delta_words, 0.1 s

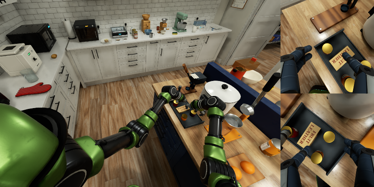R 406 706 520, 19 93 33, 87 0 -50, 87, tips 0 -52 146, 12 51 147, -12 51 147. L 299 696 624, 21 82 53, 93 0 -38, 79, tips 0 49 146, 12 -48 147, -12 -48 146. Base. Head 25 45. Camera 1718, 0 71 71, 100 0 0

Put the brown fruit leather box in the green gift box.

R right 0 open 1t500500500i500500500m500500500 L right 1 down 6 away 3 close 2t500498500i500502500m500502500 B500500500 E499500
